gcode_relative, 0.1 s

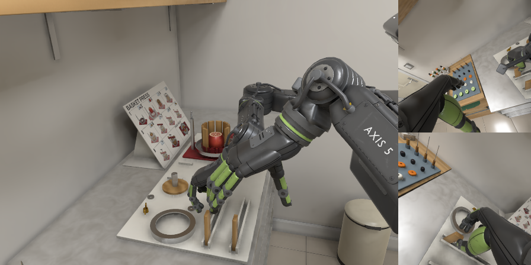R 500 19 130, 0 0 -100, 98 -21 0, 22, tips 15 28 125, 24 66 126, 7 65 125, -10 40 66, -22 40 59. L 405 248 318, 0 -1 -100, -100 -1 0, 96, tips 15 12 123, 21 -106 124, 4 -106 125, -13 -107 122, -28 -104 102. Base. Camera 436 693 626, 10 -92 -39, -99 -10 -4

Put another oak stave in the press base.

T1 G91 G1 X0.4 Y0.0 Z-6.5 A0.0 B0.0 C0.0 S19.4
T1 M100 (thumb) 0.0 3.6 0.0
T1 M100 (index) 0.0 -3.1 0.0
T1 M100 (middle) 0.0 -2.5 0.0
